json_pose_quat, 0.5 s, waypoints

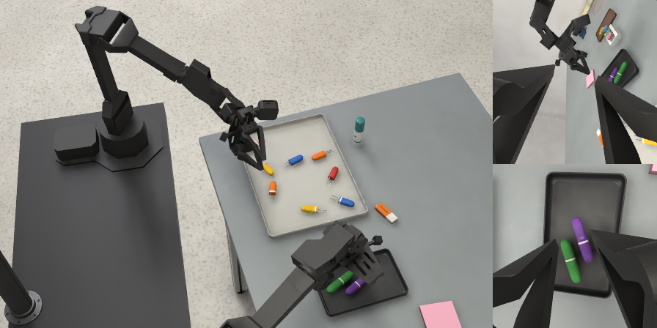R 580 -94 117, 35 20 -92, 43 -90 -3, 31. L 397 136 236, 35 -93 -14, -16 9 -98, 38. Camera 262 -794 1433, 6 61 -79, 99 -16 -4
{"right": {"position": [0.580, -0.094, 0.117], "rotation": [0.059, -0.956, -0.213, -0.194], "gripper": 0.031}, "left": {"position": [0.397, 0.136, 0.236], "rotation": [0.081, -0.179, 0.733, -0.652], "gripper": 0.038}}

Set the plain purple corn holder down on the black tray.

{"right": {"position": [0.579, -0.094, 0.121]}, "left": {"position": [0.397, 0.135, 0.236], "rotation": [0.080, -0.180, 0.732, -0.652]}}
